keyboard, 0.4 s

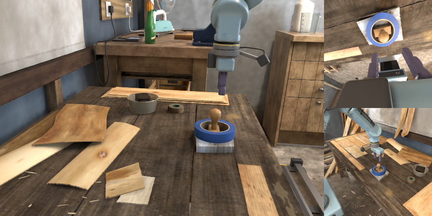R 159 196 711, -1 100 1, 14 -1 99, 50. Camera 350, 0 33 94, 100 -1 0

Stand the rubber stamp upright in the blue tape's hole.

> d14 r25 s2
